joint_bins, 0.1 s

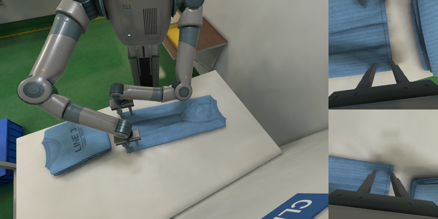R joints 74 27 -108 93 72 -66 65, 572 -130 38, 0 0 -100, 13 -99 0, 55. L joints 44 -4 -87 97 44 -100 102, 363 -157 38, 0 0 -100, 12 -99 0, 54. Torso joints 854. Base. Camera 838 -14 921, -48 11 -87, 14 99 5

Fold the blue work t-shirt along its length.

127 128 128 127 127 129 128 109 128 128 128 127 127 129 127 108 128 128 128 128
